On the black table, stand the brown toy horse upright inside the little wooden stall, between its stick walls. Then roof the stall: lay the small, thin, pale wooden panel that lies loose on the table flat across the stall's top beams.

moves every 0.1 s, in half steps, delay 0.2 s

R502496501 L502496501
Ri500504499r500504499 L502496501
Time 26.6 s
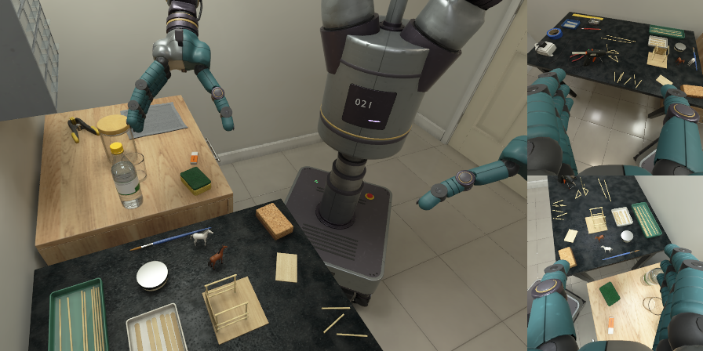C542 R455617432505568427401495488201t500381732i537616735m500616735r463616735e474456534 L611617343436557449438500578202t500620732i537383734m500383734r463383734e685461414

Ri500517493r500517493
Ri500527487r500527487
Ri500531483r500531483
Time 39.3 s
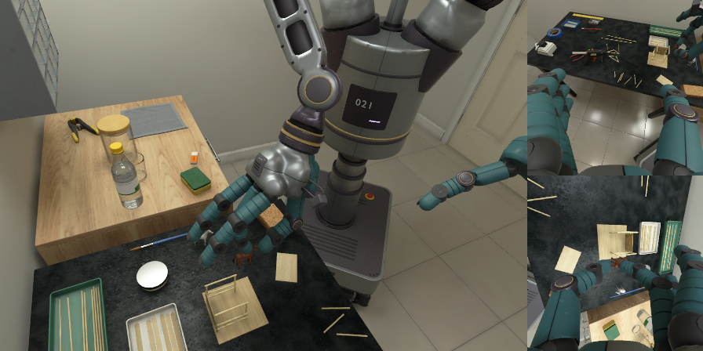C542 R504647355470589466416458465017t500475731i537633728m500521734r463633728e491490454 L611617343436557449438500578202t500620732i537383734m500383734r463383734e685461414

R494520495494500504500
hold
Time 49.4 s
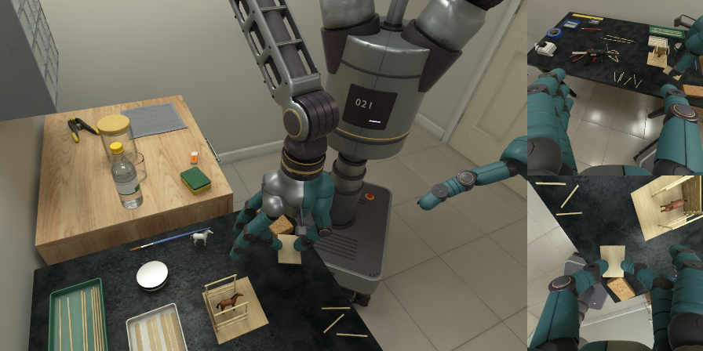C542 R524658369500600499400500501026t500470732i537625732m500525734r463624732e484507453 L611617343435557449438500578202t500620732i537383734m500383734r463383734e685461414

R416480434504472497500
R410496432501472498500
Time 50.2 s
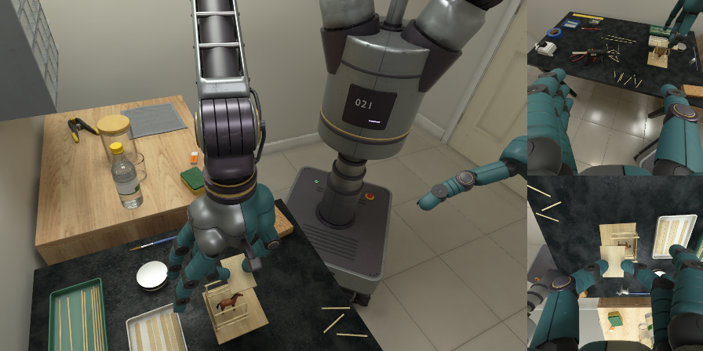C542 R492650343503600501407504463026t500470732i537625732m500525734r463624732e483523449 L611617343436557449438500578202t500620732i537383734m500383734r463383734e685461415

R494522499
R498508504
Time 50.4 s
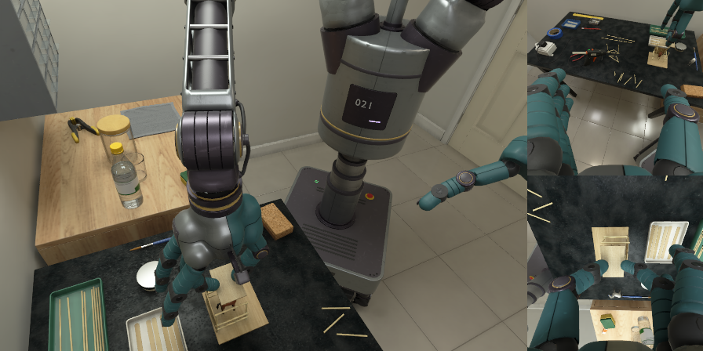C542 R488653340504600501408504461026t500470732i537625732m500525734r463624732e486529446 L611617343436557449438500578202t500620732i537383734m500383734r463383734e685461415

hold
hold
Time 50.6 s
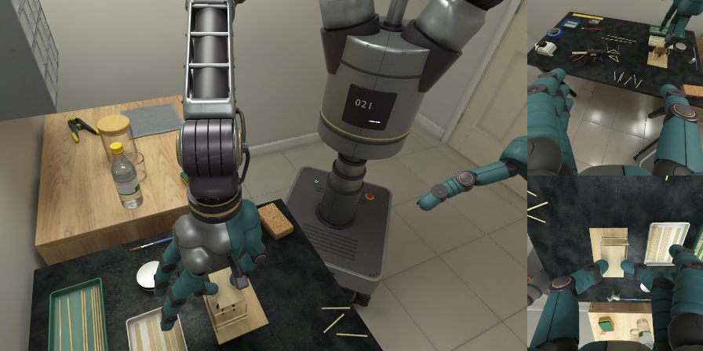C542 R488656340503600500408502461026t500470732i537625732m500525734r463624732e486531446 L611617343436557449438500578202t500620732i537383734m500383734r463383734e685461415

R501508498499500502500
R501520498
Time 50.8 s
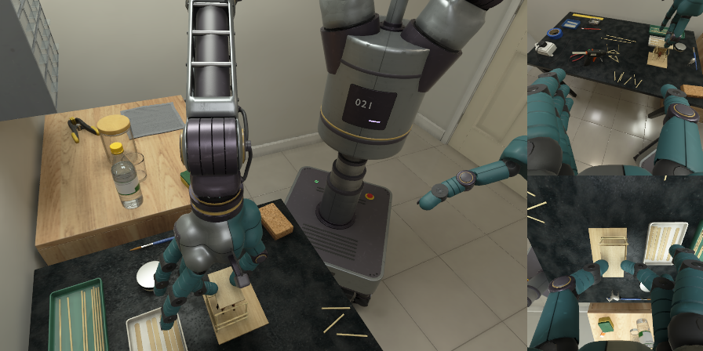C542 R487655340501600499408501461026t500470732i537625732m500525734r463624732e486530446 L611617343436557449438500578202t500620732i537383734m500383734r463383734e685461415

R503524499
R500516500
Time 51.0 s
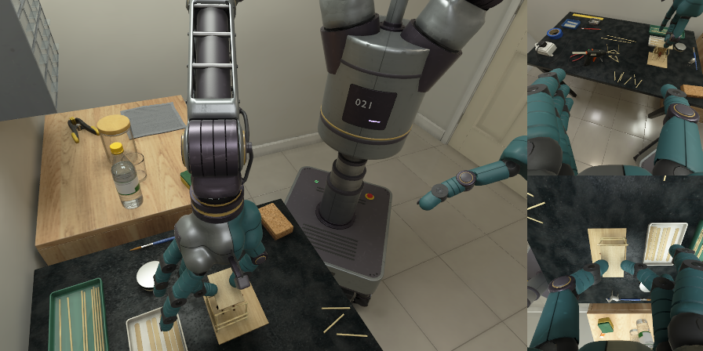C542 R488657339501600499408501461026t500470732i537625732m500525734r463624732e486530446 L611617343436557449438500578202t500620732i537383734m500383734r463383734e685461414

R500510500
R501508503
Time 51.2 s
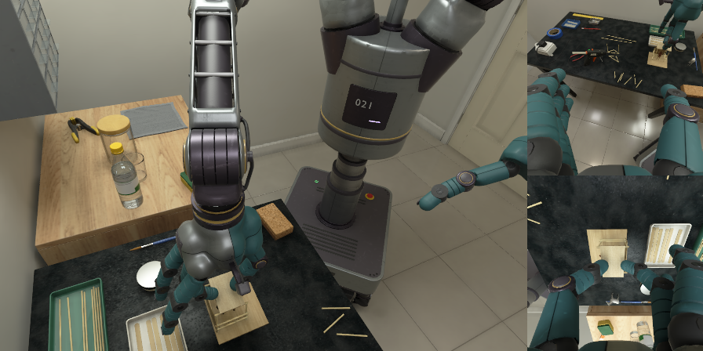C542 R488660339501600500408501461026t500470732i537625732m500525734r463624732e487532445 L611617343436557449438500578202t500620732i537383734m500383734r463383734e685461414

hold
hold
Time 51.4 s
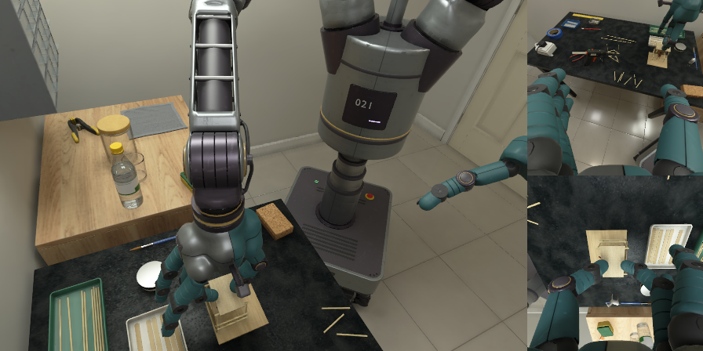C542 R488661339501600500408501461026t500470732i537625732m500525734r463624732e488533445 L611617343436557449438500578202t500620732i537383734m500383734r463383734e685461415

R498498504502500501500
hold
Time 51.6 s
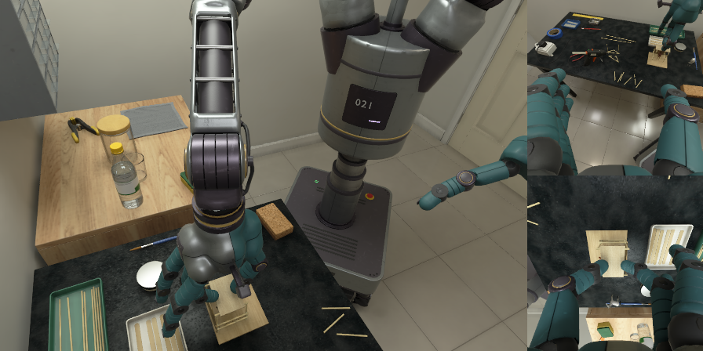C542 R488661339501600499408501461026t500470732i537625732m500525734r463624732e488534445 L611617343436557449438500578202t500620732i537383734m500383734r463383734e685461415

hold
Rr500501500
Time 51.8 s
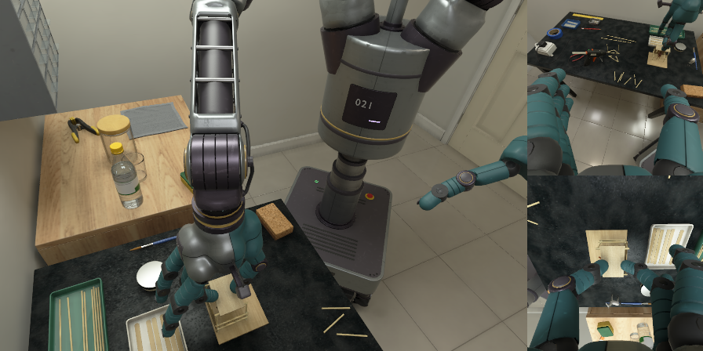C542 R488661339501600500408501461026t500470732i537625732m500525734r463624732e488534444 L611617343436557449438500578202t500620732i537383734m500383734r463383734e685461414

Rt500503499i500510495m500494498r500511495
Rt500498499i500522488m500503499r500522488
Rt500494500i500536476m500508500r500529483
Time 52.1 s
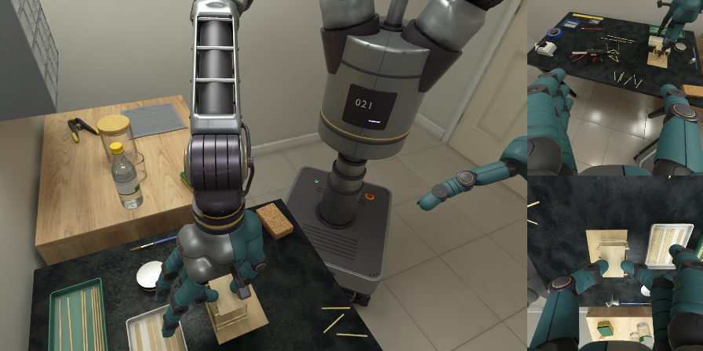C542 R488661339501600500408501461026t500470732i537625732m500525734r463624732e488534444 L611617343436557449438500578202t500620732i537383734m500383734r463383734e685461414

Rt500493500m500510500r500526483
Rt500493501i500517486m500507501r500518486
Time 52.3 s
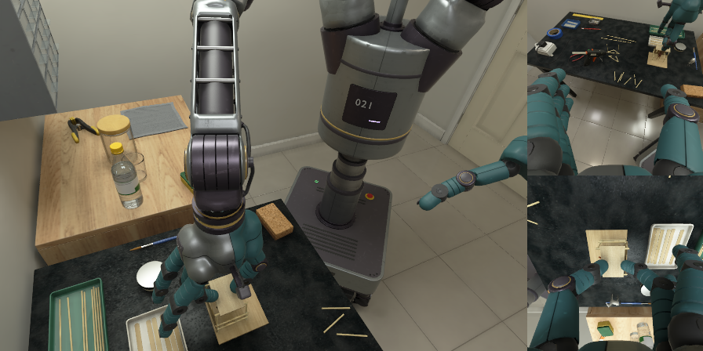C542 R488661339501600500408501461026t500470732i537635727m500525734r463635727e488534444 L611617343436557449438500578202t500620732i537383734m500383734r463383734e685461414

Rt500494501
hold
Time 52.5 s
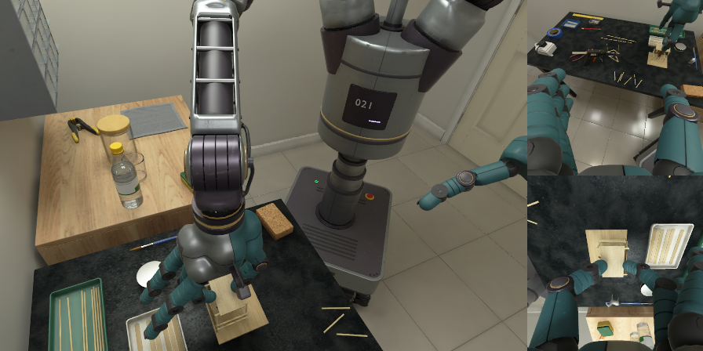C542 R488662339501600500408501461036t500467731i537658712m500531734r463655715e488534444 L611617343436557449438500578202t500620732i537383734m500383734r463383734e685461414

hold
hold
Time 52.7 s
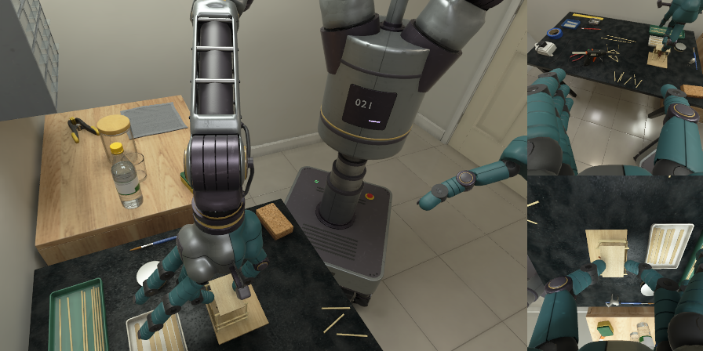C542 R488662339501600500408501461042t500464732i537663707m500534734r463663708e488534444 L611617343436557449438500578202t500620732i537383734m500383734r463383734e685461414

R499486502
R499474502
R501460503t500501500
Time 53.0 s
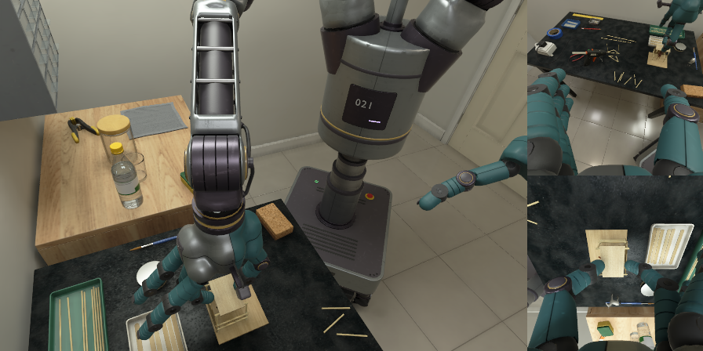C542 R488662339501600500408501461044t500462732i537664706m500534735r463664707e488534444 L611617343436557449438500578202t500620732i537383734m500383734r463383734e685461414

R502448505498500499500t500502500
R502430510496500500500
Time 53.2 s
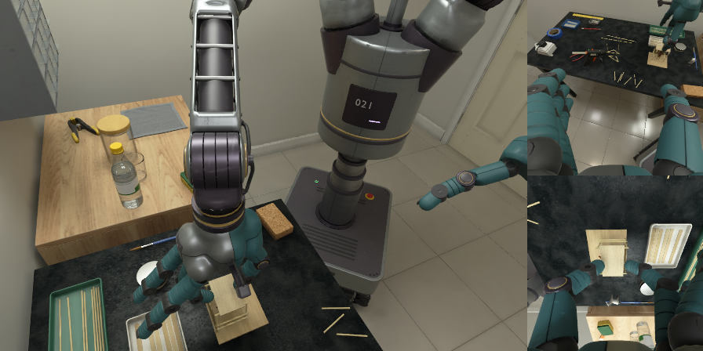C542 R487659339500600500408500461044t500462732i537664706m500534735r463664707e488533444 L611617343436557449438500578202t500620732i537383734m500383734r463383734e685461415

R502418514492500503500
R508426526486500507500
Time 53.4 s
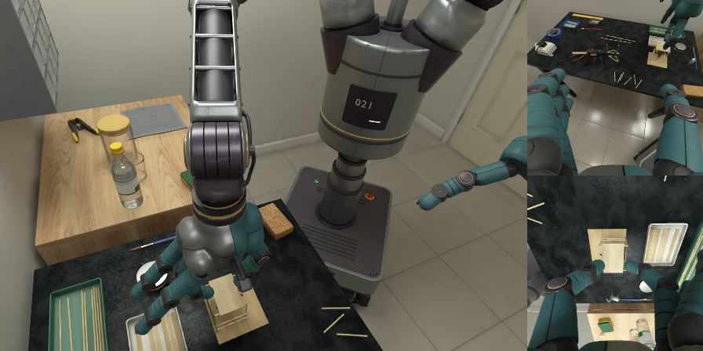C542 R488655339500600500408500461043t500462732i537664706m500534735r463664707e487529446 L611617343436557449438500578202t500620732i537383734m500383734r463383734e685461415

R513442539479500508500
R515454544477500507500
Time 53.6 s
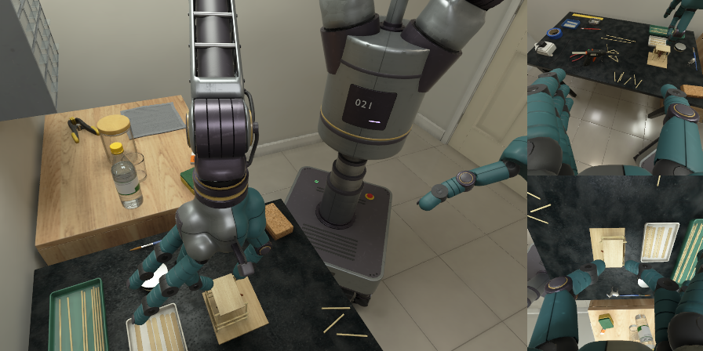C542 R488647340499600496408497461042t500463732i537664706m500534735r463664707e483521449 L611617343435557449438500578202t500620732i537383734m500383734r463383734e686461414

R515460544478500505500
R514470537480498504500
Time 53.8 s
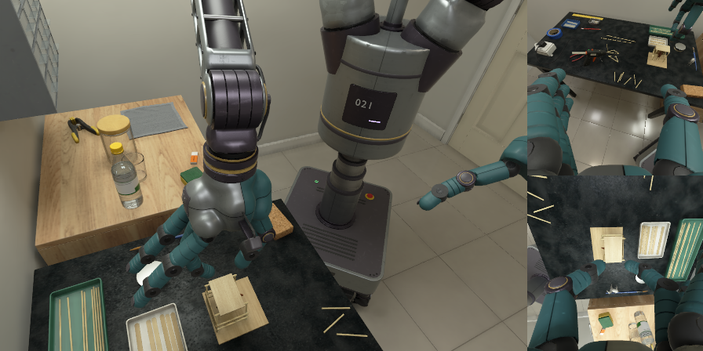C542 R489641343495599488408491461042t500464732i537664706m500534735r463664707e479511456 L611617343435557449438500578202t500620732i537383734m500383734r463383734e686461414

R511478529486498502500
R507486519493500501500
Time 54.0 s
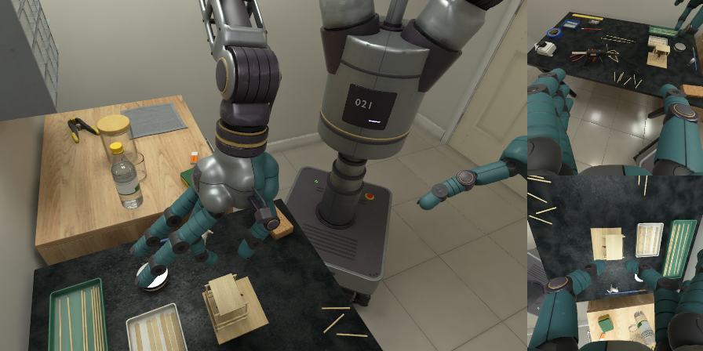C542 R491637347491597479409484463042t500464732i537664706m500534735r463664707e476502463 L611617343435557449438500578202t500620732i537383734m500383734r463383734e686461414

hold
hold
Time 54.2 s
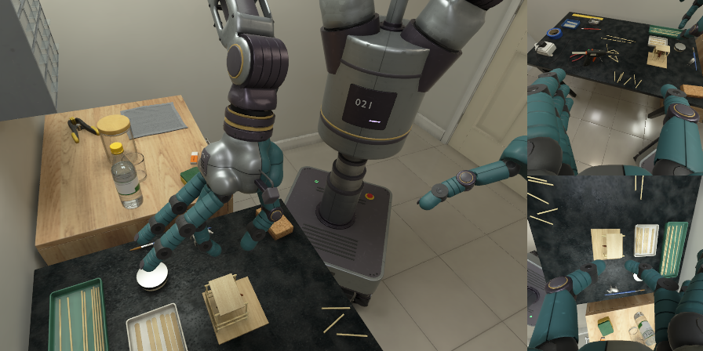C542 R492634350490596473409480463042t500464732i537664706m500534735r463664707e475496468 L611617343435557449438500578202t500620732i537383734m500383734r463383734e686461414

hold
R500496504501500498500
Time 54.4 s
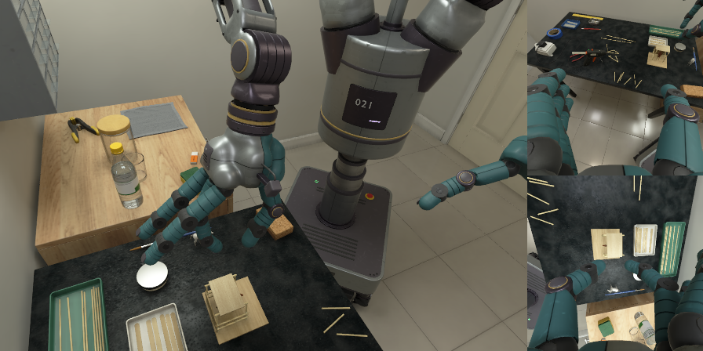C542 R492634351489595472409479464042t500464732i537664706m500534735r463664707e475494469 L611617343436557449438500578202t500620732i537383734m500383734r463383734e685461414

hold
hold
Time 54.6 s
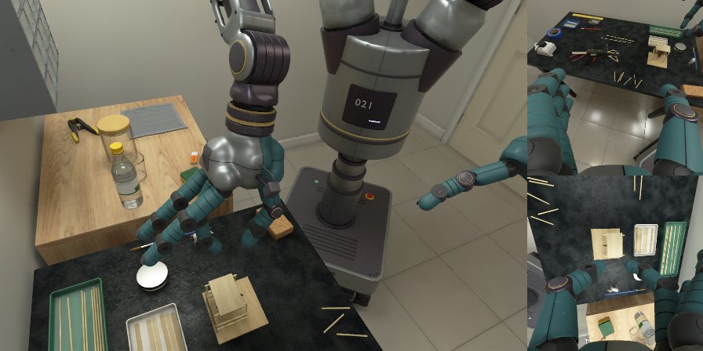C542 R492634351489595472409479464042t500464732i537664706m500534735r463664707e474495469 L611617343436557449438500578202t500620732i537383734m500383734r463383734e685461414

hold
hold
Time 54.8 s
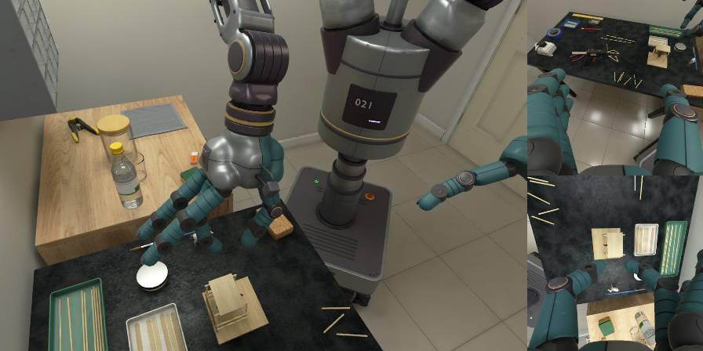C542 R492634351490596472409480464042t500464732i537664706m500534735r463664707e474495469 L611617343436557449438500578202t500620732i537383734m500383734r463383734e685461414

hold
hold
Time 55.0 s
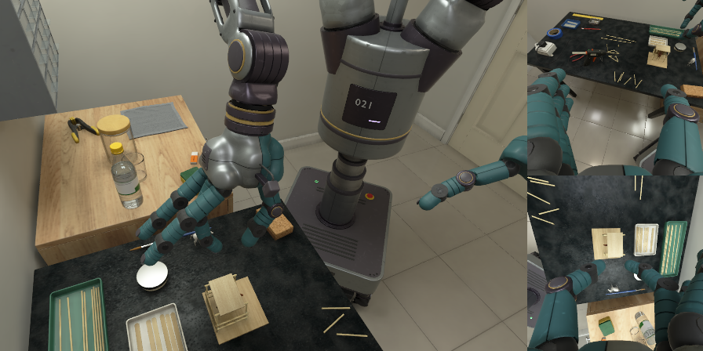C542 R492634351490596472409480464042t500464732i537664706m500534735r463664707e474495469 L611617343436557449438500578202t500620732i537383734m500383734r463383734e685461414

hold
hold
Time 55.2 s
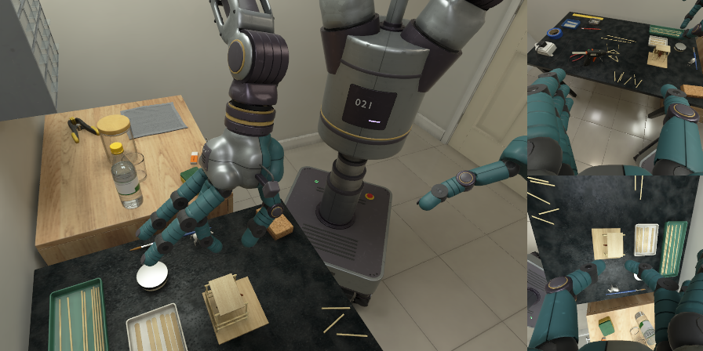C542 R492634351490596472409480464042t500464732i537664706m500534735r463664707e474495469 L611617343436557449438500578202t500620732i537383734m500383734r463383734e685461414

hold
hold
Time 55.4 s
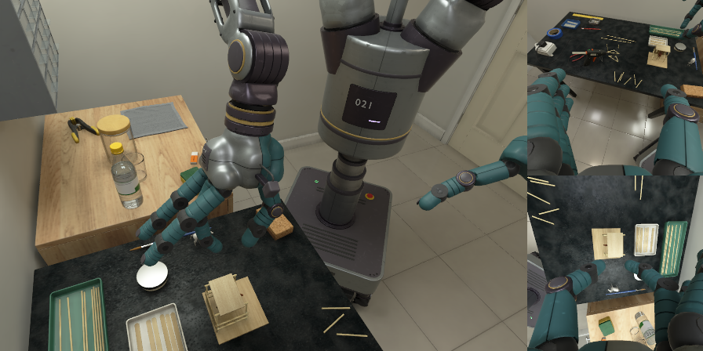C542 R492634351490596472409480464042t500464732i537664706m500534735r463664707e474495469 L611617343436557449438500578202t500620732i537383734m500383734r463383734e685461414

hold
hold
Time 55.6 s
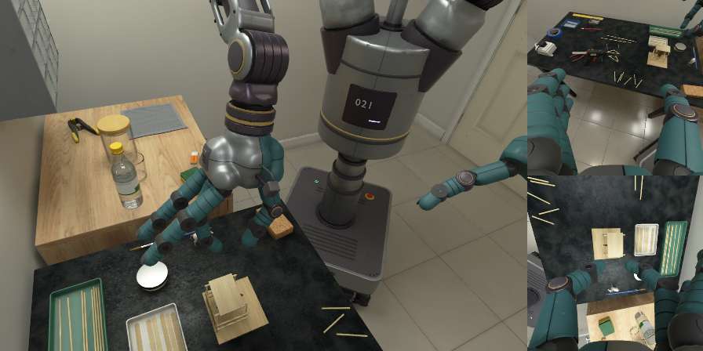C542 R492634351490596472409480464042t500464732i537664706m500534735r463664707e474495469 L611617343436557449438500578202t500620732i537383734m500383734r463383734e685461414

done
